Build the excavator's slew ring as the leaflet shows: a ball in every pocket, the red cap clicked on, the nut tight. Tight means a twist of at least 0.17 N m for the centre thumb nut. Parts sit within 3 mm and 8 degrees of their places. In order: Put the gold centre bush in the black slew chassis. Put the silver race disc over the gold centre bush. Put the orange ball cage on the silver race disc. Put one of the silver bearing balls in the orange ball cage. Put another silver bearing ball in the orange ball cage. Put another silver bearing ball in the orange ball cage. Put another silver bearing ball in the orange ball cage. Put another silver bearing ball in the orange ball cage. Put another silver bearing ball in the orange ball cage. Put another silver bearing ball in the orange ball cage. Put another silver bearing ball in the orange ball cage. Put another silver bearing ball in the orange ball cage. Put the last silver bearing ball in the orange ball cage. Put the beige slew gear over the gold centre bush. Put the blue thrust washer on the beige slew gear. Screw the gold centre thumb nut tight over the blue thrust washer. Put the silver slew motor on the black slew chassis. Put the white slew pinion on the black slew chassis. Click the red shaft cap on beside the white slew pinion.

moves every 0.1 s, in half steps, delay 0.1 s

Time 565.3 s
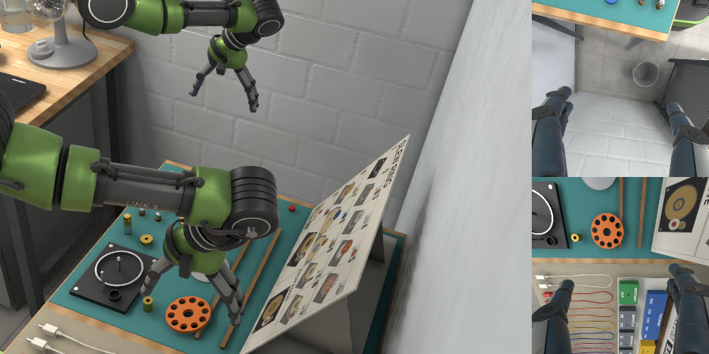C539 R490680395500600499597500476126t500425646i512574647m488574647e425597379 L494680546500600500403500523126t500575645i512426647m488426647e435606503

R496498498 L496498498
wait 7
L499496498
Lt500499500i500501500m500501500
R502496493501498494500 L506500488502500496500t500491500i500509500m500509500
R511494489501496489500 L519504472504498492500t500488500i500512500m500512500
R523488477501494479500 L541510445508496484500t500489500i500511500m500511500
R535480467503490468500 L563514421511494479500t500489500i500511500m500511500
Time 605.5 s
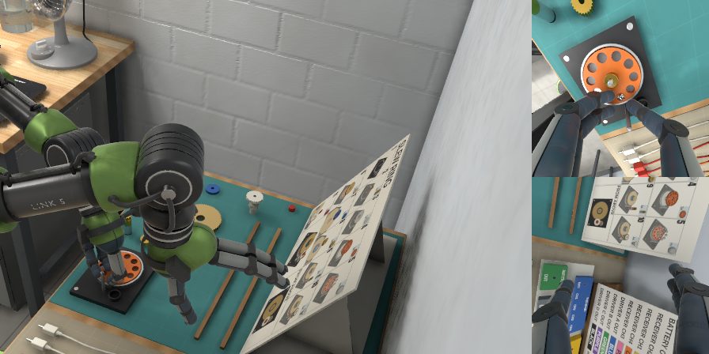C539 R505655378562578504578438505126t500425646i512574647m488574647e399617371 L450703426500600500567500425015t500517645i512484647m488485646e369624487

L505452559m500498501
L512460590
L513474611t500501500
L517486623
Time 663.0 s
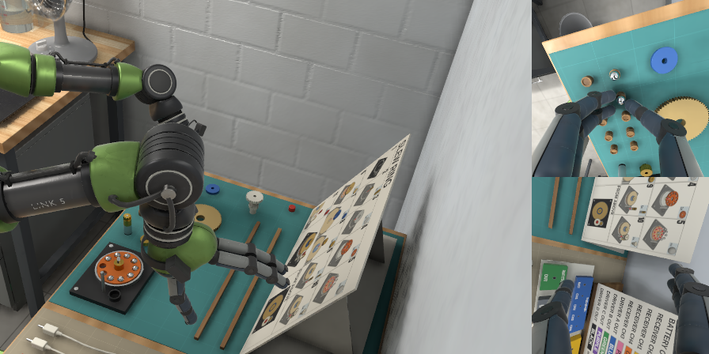C539 R505655378562578504578438505126t500425646i512574647m488574647e399617371 L473709496500600500578500438010t500514645i512486646m488487647e383626476

Lt500495500i500504500m500506500
Lt500501500i500504501m500506500
Lt500498499i500501500m500501499
Lt500496498i500501499m500501499
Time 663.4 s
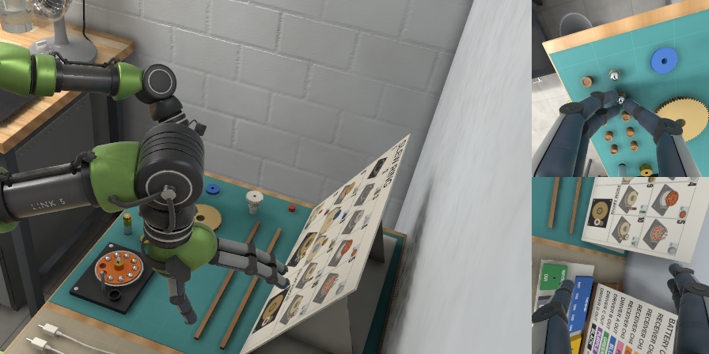C539 R505655378562578504578438505126t500425646i512574647m488574647e399617371 L473709496500600500578500438005t500513646i512488647m488494647e383626476

Lt500494499i500502499m500501499
Lt500495499i500503499
L497498500t500496499
L497486500500502500500
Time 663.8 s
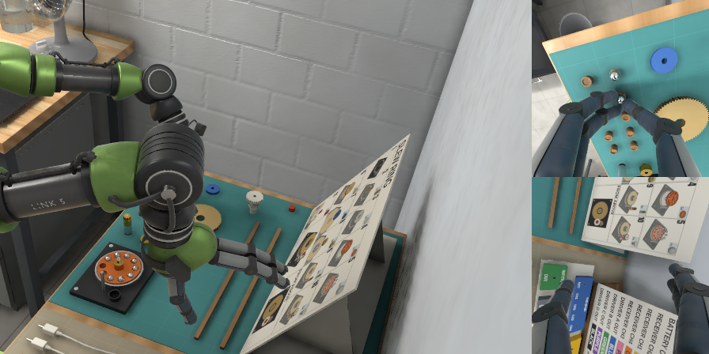C539 R505655378562578504578438505126t500425646i512574647m488574647e399617371 L473709496500600500578500438003t500511646i512488647m488494646e383626476

L496472498500506500500t500497499
L494452489500520500500
L488438479500532500500
L480436462500544500500
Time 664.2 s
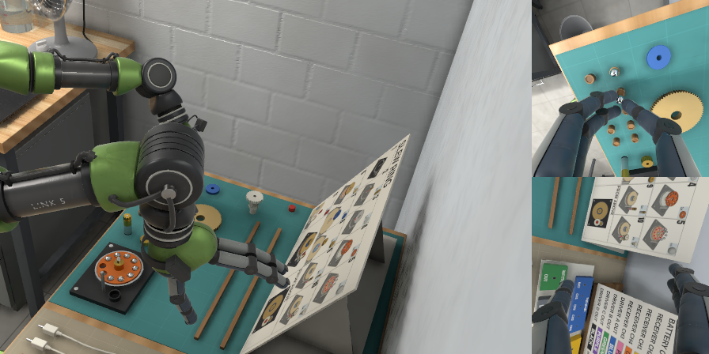C539 R505655379562578504578438505126t500425646i512574647m488574647e399617371 L472704495500600500575500433002t500510646i512488647m488495646e382626475

L474444447500548500500
L468460436500550500500
L465474429500550500500
L462486425498550501500
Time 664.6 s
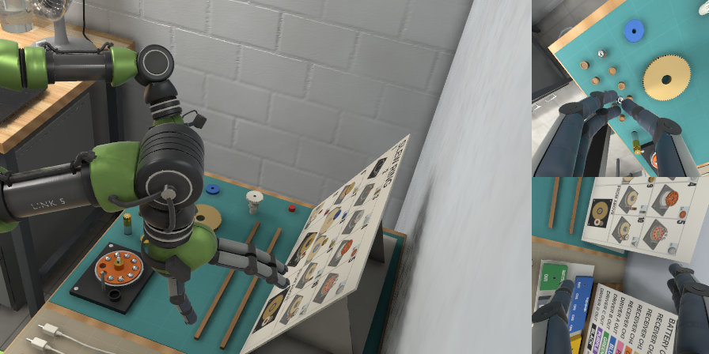C539 R505655378562578504578438505126t500425646i512574647m488574647e399617371 L469696487500600501554500416002t500510646i512488647m488495646e378626474

L463492423498550501500
L461496421498550501500
L463498423498550501500
L463498423498550501500
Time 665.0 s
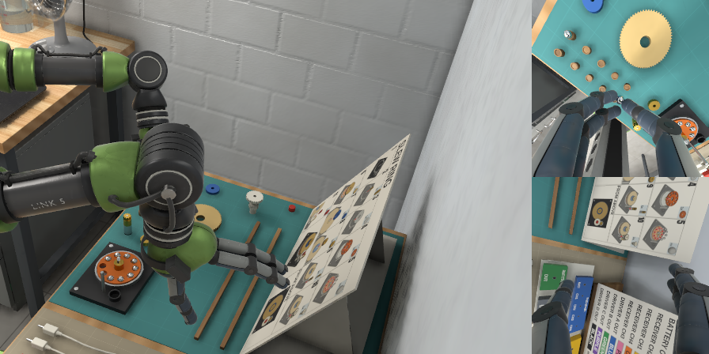C539 R505655378562578504578438505126t500425646i512574647m488574647e399617371 L463694474500600501529501404002t500510646i512488647m488495646e374625474

L460500422498550501500
L460500422500550500500
L460500422499550498500
L463498423499548498500
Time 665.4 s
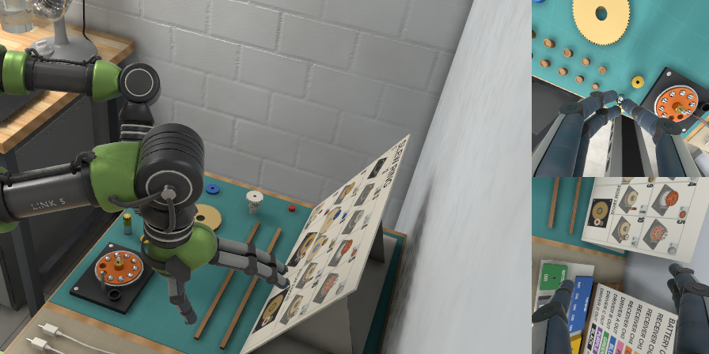C539 R505655378562578504578438505126t500425646i512574647m488574647e399617371 L457694462500600501501501400002t500510646i512488647m488495646e372625475

L463498423498548501500
L463500423498550501500
L461504424498550501500
L461512424498550501500
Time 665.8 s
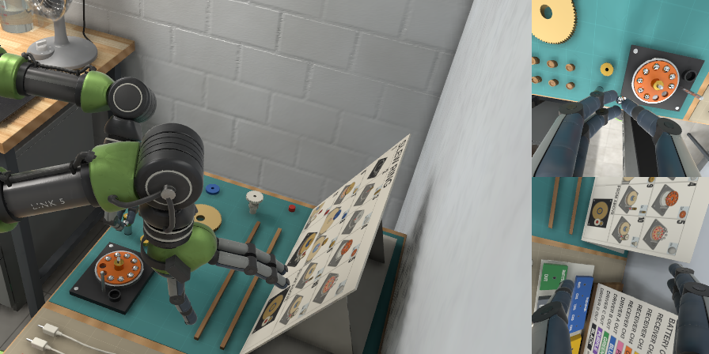C539 R505655378562578504578438505126t500425646i512574647m488574647e399617371 L451694449500600501473501404002t500510646i512488647m488495646e371625478

L463520427498550501500
L469532438498548501500
L476542450497544500500
L483544468498532501500
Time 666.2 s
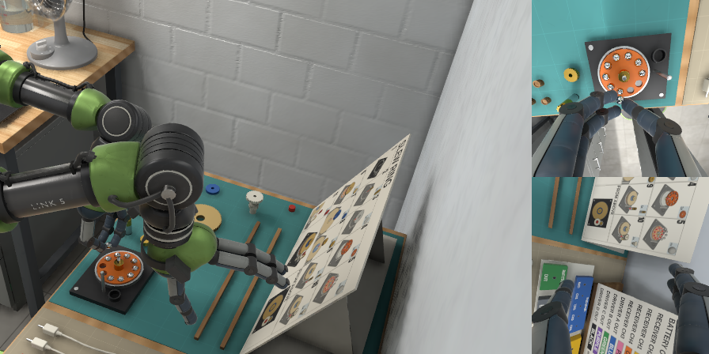C539 R505655378562578504578438505126t500425646i512574647m488574647e399617371 L446698438500600501447501415002t500510646i512488647m488495646e374625480

L491536485498520501500
L495522494
hold
L497502500
